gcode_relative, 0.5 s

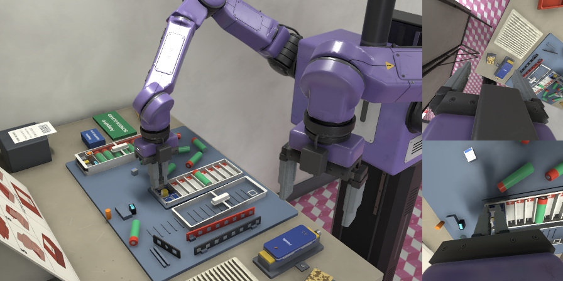R 529 -216 844, 0 1 -100, -100 4 0, 13. L 522 256 1067, 0 0 -100, 27 -96 0, 94. Base. Camera 990 600 1505, -52 -68 -51, -80 61 0

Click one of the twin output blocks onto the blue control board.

T1 G91 G1 X-0.2 Y0.1 Z-8.7 A0.0 B0.0 C0.0 S0.0
